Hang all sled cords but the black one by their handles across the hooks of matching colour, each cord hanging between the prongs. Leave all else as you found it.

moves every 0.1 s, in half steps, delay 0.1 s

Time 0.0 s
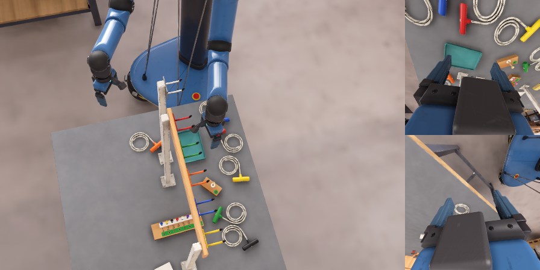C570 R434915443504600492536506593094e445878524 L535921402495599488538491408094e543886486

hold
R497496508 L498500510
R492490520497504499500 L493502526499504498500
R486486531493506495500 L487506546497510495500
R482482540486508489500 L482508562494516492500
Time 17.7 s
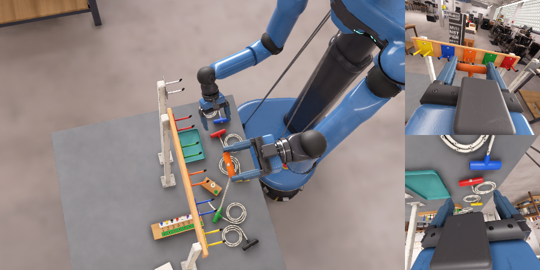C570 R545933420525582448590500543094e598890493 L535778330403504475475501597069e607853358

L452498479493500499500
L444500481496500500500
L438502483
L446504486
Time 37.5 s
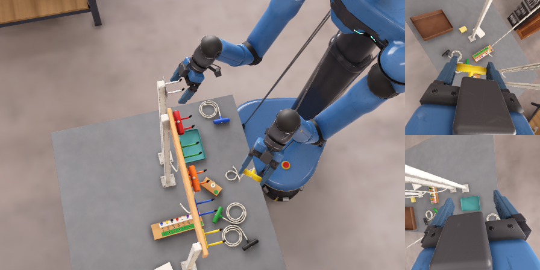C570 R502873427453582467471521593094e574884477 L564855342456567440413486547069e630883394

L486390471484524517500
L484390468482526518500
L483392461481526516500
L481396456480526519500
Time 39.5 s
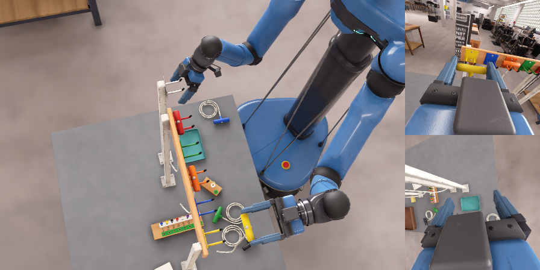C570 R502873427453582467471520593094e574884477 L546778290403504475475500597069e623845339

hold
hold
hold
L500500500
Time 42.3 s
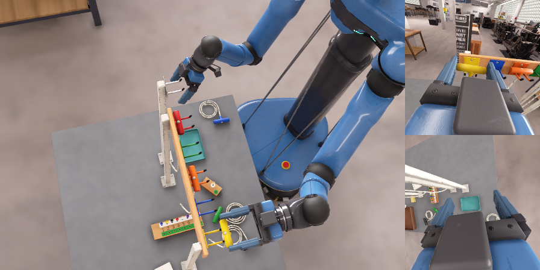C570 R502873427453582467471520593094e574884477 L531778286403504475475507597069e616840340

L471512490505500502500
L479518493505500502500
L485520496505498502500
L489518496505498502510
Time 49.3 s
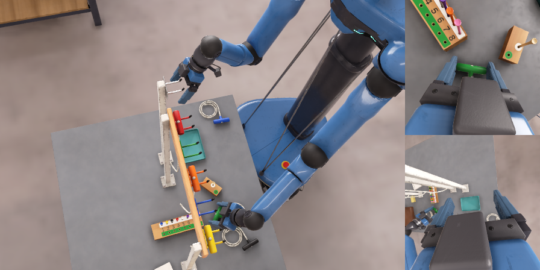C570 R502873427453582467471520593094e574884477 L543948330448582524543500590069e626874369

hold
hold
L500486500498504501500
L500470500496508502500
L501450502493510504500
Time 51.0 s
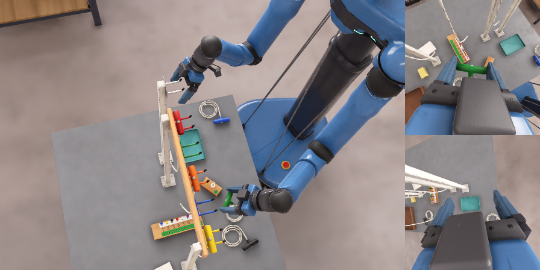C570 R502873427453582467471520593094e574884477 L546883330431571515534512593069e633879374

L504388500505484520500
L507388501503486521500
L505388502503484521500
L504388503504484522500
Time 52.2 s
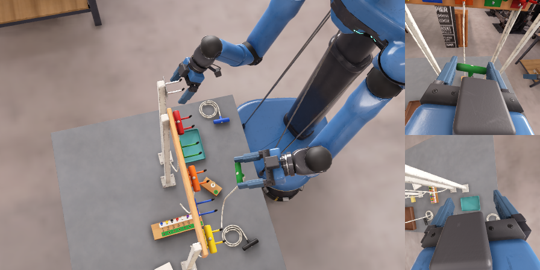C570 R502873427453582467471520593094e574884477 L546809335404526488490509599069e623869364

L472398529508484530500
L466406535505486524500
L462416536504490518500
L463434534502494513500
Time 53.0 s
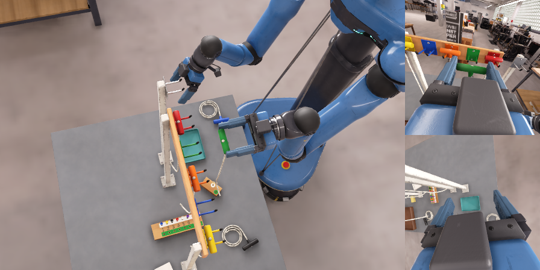C570 R502873427453582467471520593094e574884477 L532778347403504475475500597069e601855369

hold
hold
hold
hold
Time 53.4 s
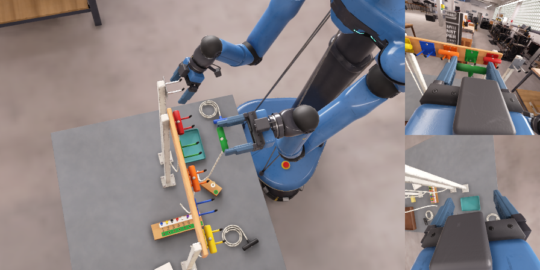C570 R502873427453582467471520593094e574884477 L532777348403504475475500597069e600854369

hold
hold
hold
hold
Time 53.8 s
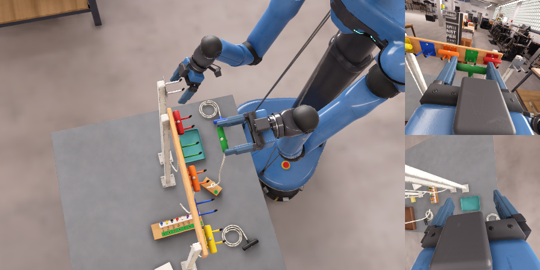C570 R502873427453582467471520593094e574884477 L532777348403504475475500597069e600854369

hold
hold
hold
hold
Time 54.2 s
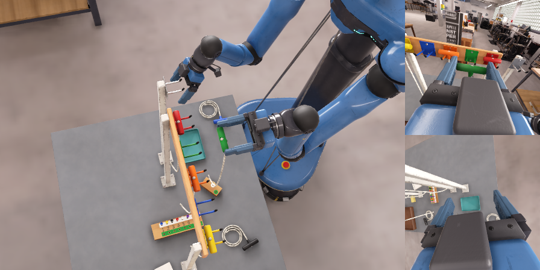C570 R502873427453582467471520593094e574884477 L532777348403504475475500597069e600854369

hold
hold
hold
L498498501
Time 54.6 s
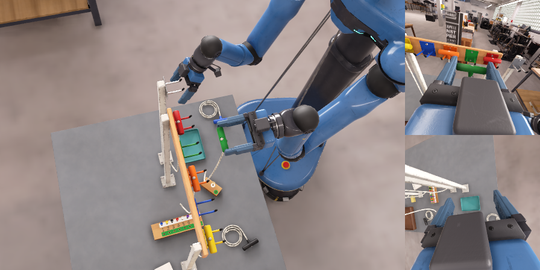C570 R502873427453582467471520593094e574884477 L532777348403504475475500597069e600854369

L488500499
L478500495498500501500
L467500492496500500500
L457500490496500500500
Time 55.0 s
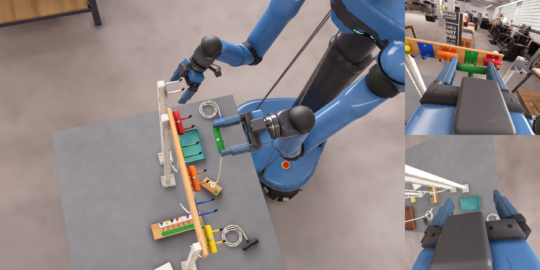C570 R502873427453582467471520593094e574884477 L528777347403504475475501597069e599854370

L449500487
L449500487
L457500490501498502500
L465504493503498501500
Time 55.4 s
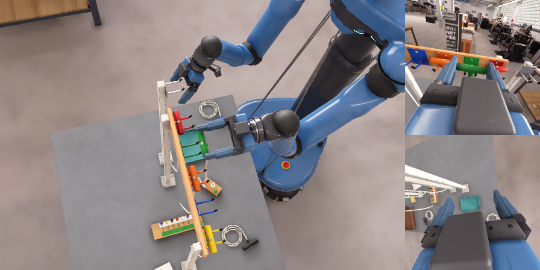C570 R502873427453582467471520593094e574884477 L517778344403503475475502597069e597851371

L475512494503500501500
L485518496
L494522496
L497520499503500501510
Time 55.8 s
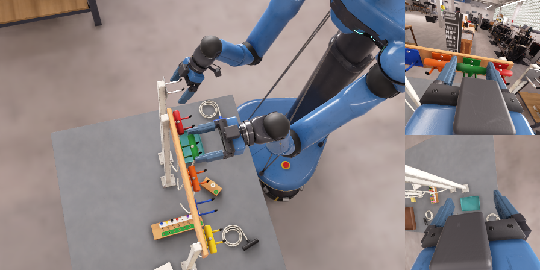C570 R502873427453582467471520593094e574884477 L512781343403503475475501597069e597852372

L500510500503500501506
hold
hold
hold
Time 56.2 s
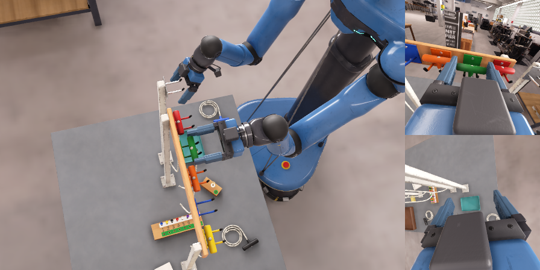C570 R502873427453582467471520593094e574884477 L512783343403503475475500597069e598854373

hold
hold
hold
hold
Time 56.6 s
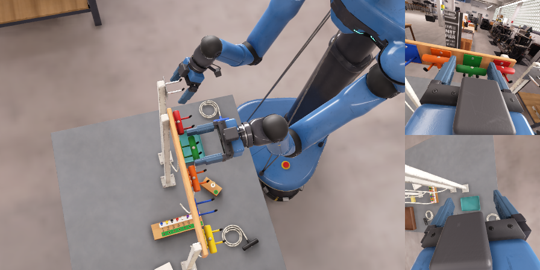C570 R502873427453582467471520593094e574884477 L512783343403503475475500597075e598854373

hold
L519498506497500499500
L541496511
L563492516497500499500
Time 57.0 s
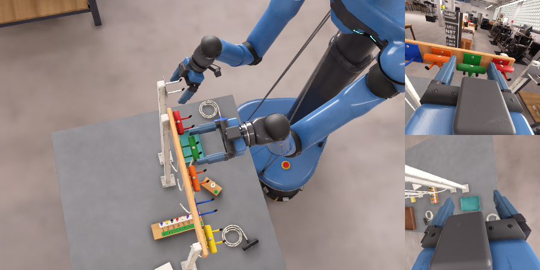C570 R502873427453582467471520593094e574884477 L515783344403503475475501597075e598854373

L582494522497502499519
L593514535505508496500
L593540548513514494500
L568564552525520492500
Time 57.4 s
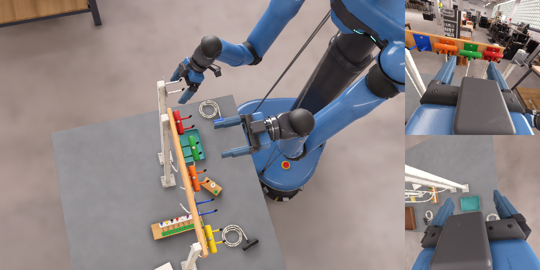C570 R502873427453582467471521593094e574884477 L533784350402505479479500598075e603858371

L538582550537524489500
L519588548542524486500
L511584546544522485500
L510580544543520483500
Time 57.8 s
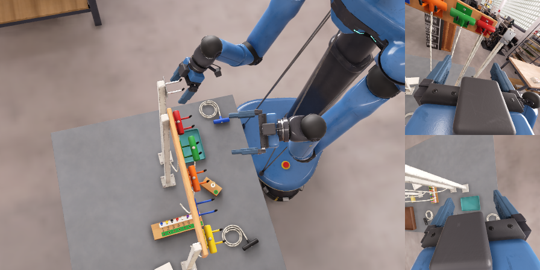C570 R502873427453582467471520593094e574884477 L541802361401516498494474596094e614868373

L511578541542518482500
L513576540543516479500
L513574540542514477500
L512574539541512475500
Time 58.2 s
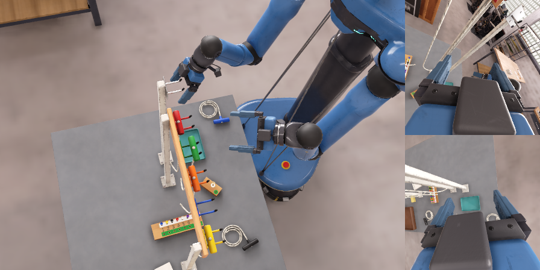C570 R502873427453582467471520593094e574884477 L544819370406528517499445583094e623876377

L510572539540510473500
L512572539540508472500
L512572539538506468500
L512572539535506467500
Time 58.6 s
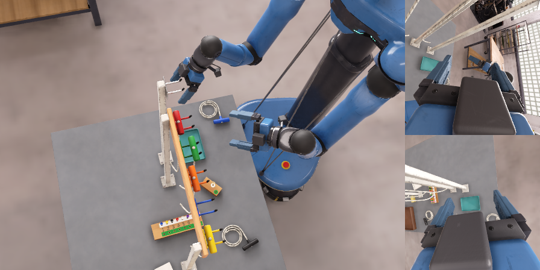C570 R502873427453582467471520593094e574884477 L546835378414538534490423563094e629880382

L512572539535504467500
L511574537533502464500
L511574537531502463500
L511574537530500461500
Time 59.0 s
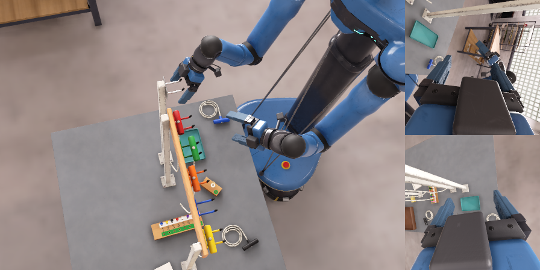C570 R502873427453582467471520593094e574884477 L548851387427549547470414541094e634883387

L510572539527496460500
L510574539524496459500
L510576538524494457500
L511578537521492456500
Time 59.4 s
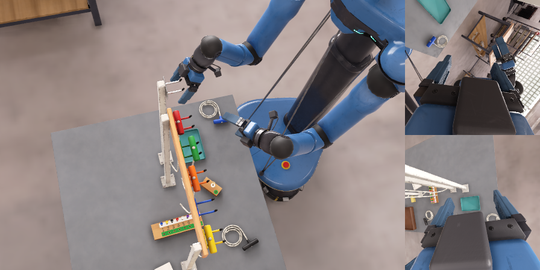C570 R502873427453582467471520593094e574884477 L551868395442558557443421523094e637885392

L510576539516492456500
L510578539514490455500
L509580540513488454500
L506582539508486454500
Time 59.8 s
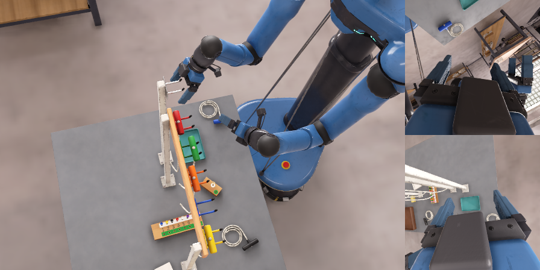C570 R502873427453582467471520593094e574884477 L553885404459568561418443508094e639886396

L506582539507484454500
L504586540502482454500
L501588542499482456500
L498596546499480461500
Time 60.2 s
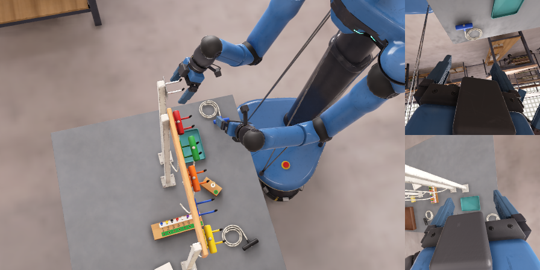C570 R502873427453582467471520593094e574884477 L554904413477577560403475495094e639887399

L496602546497480466500
L495596545497484475500
L493580537497490486500
L494558525499494494500
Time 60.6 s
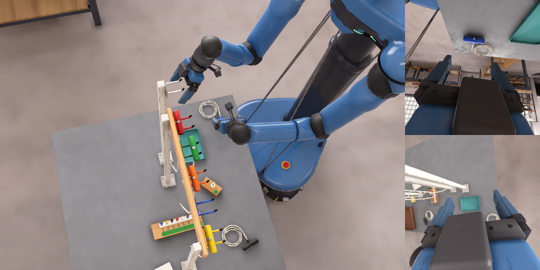C570 R502873427453582467471520593094e574884477 L553926423488582557402498483094e638886402

L497538517501496497500
L498518510
L499504503
hold
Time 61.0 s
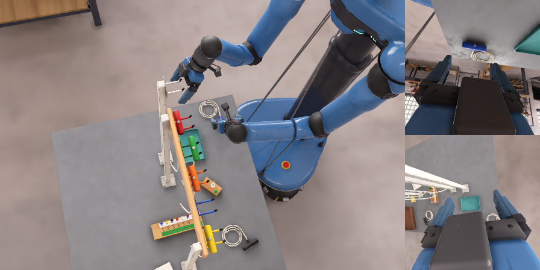C570 R502873427453582467471520593094e574884477 L552933426489582557402500481094e638886403

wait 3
L498510505
L496524511498500501500
L497536517
L496544520498502501500
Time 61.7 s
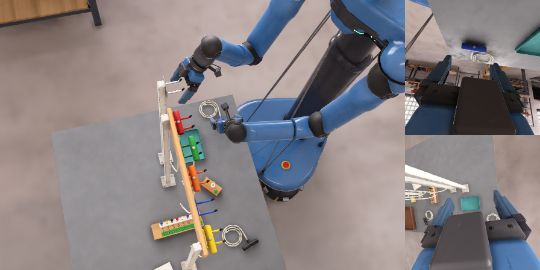C570 R502873427453582467471520593094e574884477 L551935427489582556402500481094e637886404

L494544521498500501500
L495538518500498500500
L498530514
L499522512500498500500
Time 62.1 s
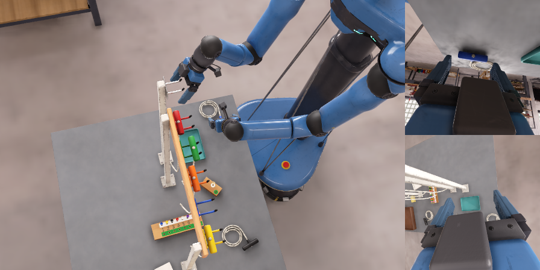C570 R502873427453582467471520593094e574884477 L550945431489582556402500481094e636886405

L499512507
L501504502500498500500
hold
L502498499500500500464
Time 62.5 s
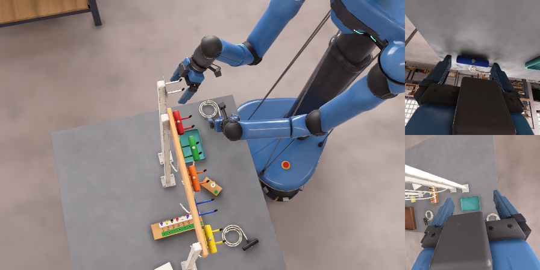C570 R502873427453582467471520593094e574884477 L550948433488582556402500479094e636886405

L500498500
hold
hold
L500500500
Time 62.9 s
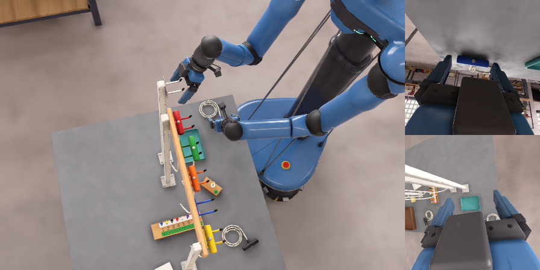C570 R502873427453582467471520593094e574884477 L550948433488582556402500479085e636886405

hold
hold
hold
R491500513499504498500 L500482500499502503500
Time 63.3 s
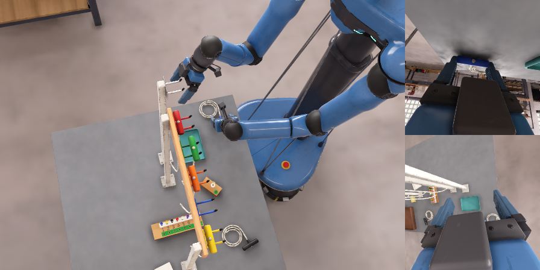C570 R502873427453582467471520593094e574884477 L550948433488582556402500480069e636886405

R482500531499508498500 L500462500500506504500
R474498551500514500500 L500442500498510505500
R466498566501518502500 L500424500498514510500
R463500569503520501500 L499402498497518517500
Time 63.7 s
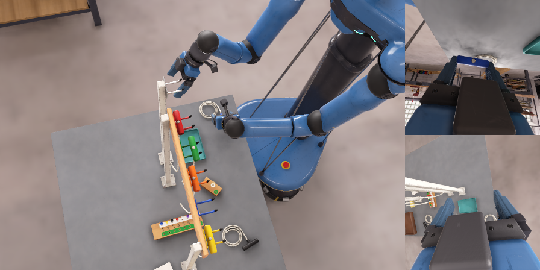C570 R498873435451582471478521595094e573884479 L550938433488582555401495485069e637886405

R466500566503518501500 L498388496497522521500
R474498551500514500500 L495384494495526527500
R481498534500508500500 L493388495493526532500
R490500516500504500500 L493396495493524537500
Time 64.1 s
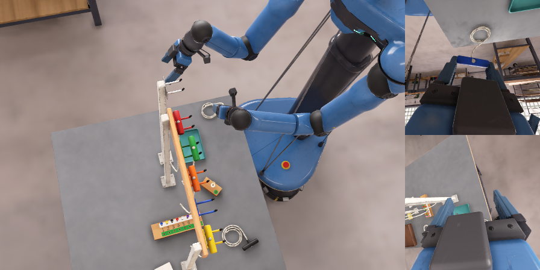C570 R491873448448582477489520597094e571884482 L549914432482582555403477502069e637886405

L493404495494522538500
L491408495494520538500
L488410495493518539500
L488414493491516540500
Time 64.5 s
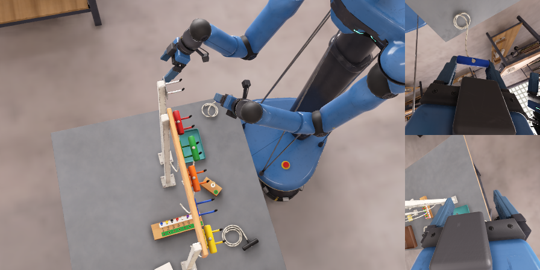C570 R490873449447582478490520597094e571884483 L548893431467577555415451519069e637886405

L486416494491514540500
L484416495491512540500
L481416494489508541500
L480418492489506541500
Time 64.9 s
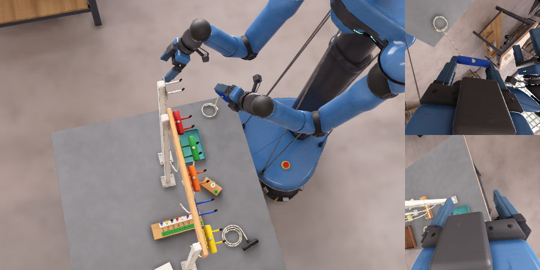C570 R490873449447582478490520597094e571884483 L544875429450569553436430531069e635886404

L479418493488506544500
L476418492487504542500
L475416490487502542500
L475416485487500542500
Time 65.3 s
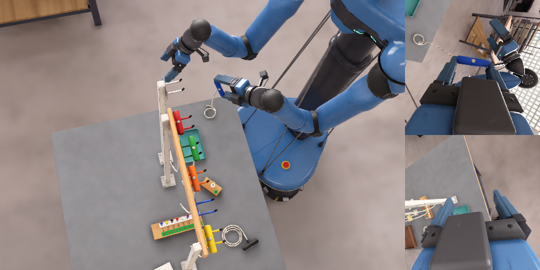C570 R490873449447582478490520597094e571884483 L540856427432555549462417541069e632885404

L474416479484498541500
L474414475482496540500
L475412472481496538500
L478412464478494537500
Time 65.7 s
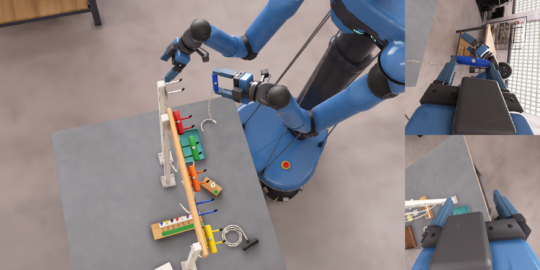C570 R490873449447582478490520597094e571884483 L534838422417537542488415551069e627883403

L481412456476492536500
L485412447474490533500
L490414438470488530500
L495418427468486525500
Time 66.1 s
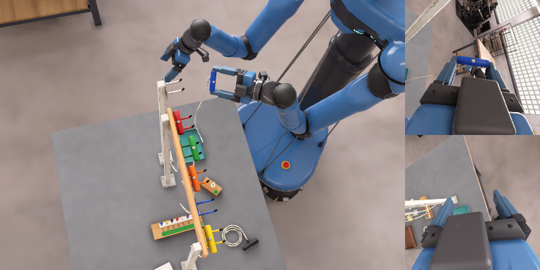C570 R490873449447582478490520597094e571884483 L530818412407521531505426567069e619879400

L502422419465484519500
L511428410461484512500
L519434402459484507500
L523444393460484500500
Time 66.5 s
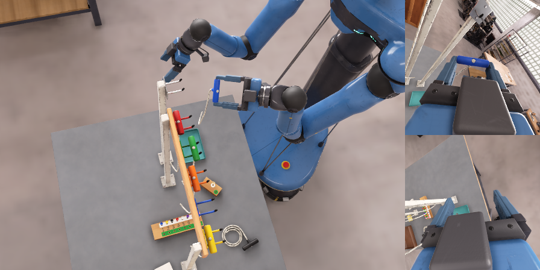C570 R490873449447582478490520597094e571884483 L531802393402516515505448585069e609871392

L525452387462484494500
L527460382461484488500
L529468377463486483500
L527474373466488481500
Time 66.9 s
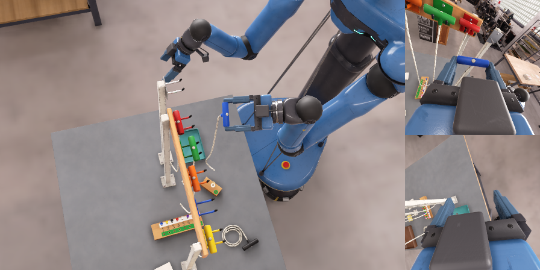C570 R490873449447582478490520597094e571884483 L537792368403524498492476597069e602859375

L524478372471488481500
L520478372477488480500
L513478373482488482500
L510478379488490488500
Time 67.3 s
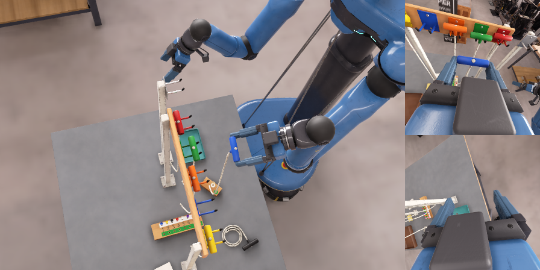C570 R490873449447582478490520597094e571884483 L542787340408536484483498598069e603847357

L506480386494490492500
L503484403500492496500
L501486421504494500500
L500490445505494502500
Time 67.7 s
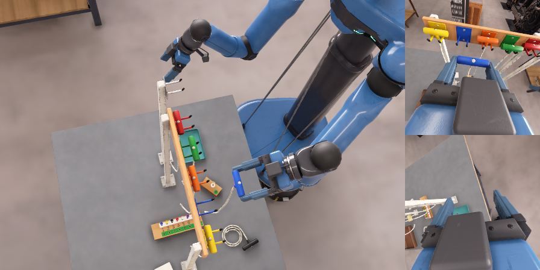C570 R490873449447582478490520597094e571884483 L543783316411541478477502597069e607837345

L498492463504496503500
L498494483
hold
L501500502
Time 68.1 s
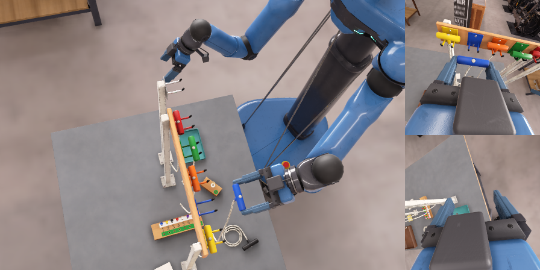C570 R490873449447582478490520597094e571884483 L543782309411540477475500597069e610834341

hold
hold
hold
hold
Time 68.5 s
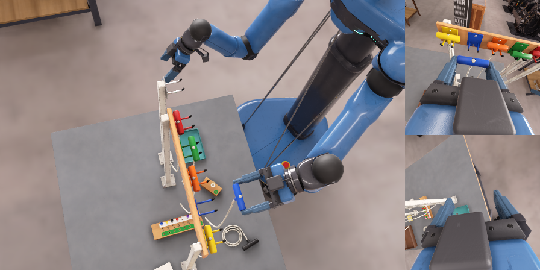C570 R490873449447582478490520597094e571884483 L543782309411540477475500597069e610835341

hold
hold
hold
hold
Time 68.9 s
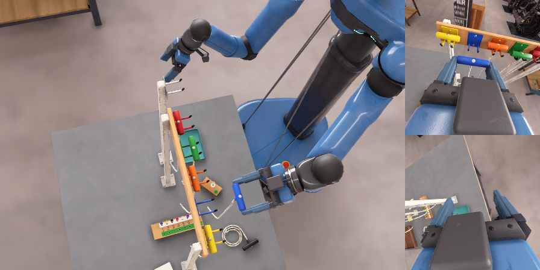C570 R490873449447582478490520597094e571884483 L543782309411540477475500597069e610835341

hold
hold
hold
hold
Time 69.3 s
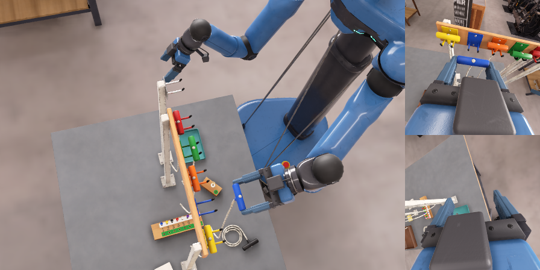C570 R490873449447582478490520597094e571884483 L543782309411540477475500597069e610835341

hold
hold
L487500497499500498500
L472500494496502497500
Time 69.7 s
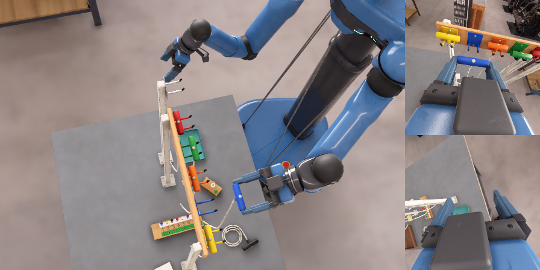C570 R490873449447582478490520597094e571884483 L542782309412540477475500597069e610835341

L454502489495502498500
L444502485496500500500
L443502488
L450502489503498501500
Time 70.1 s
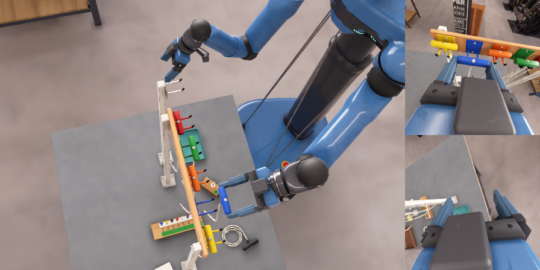C570 R490873449447582478490520597094e571884483 L532783307412541477476503597069e606832343

L462510492
L475516494504498503500
L487522497
L496522500503498501510
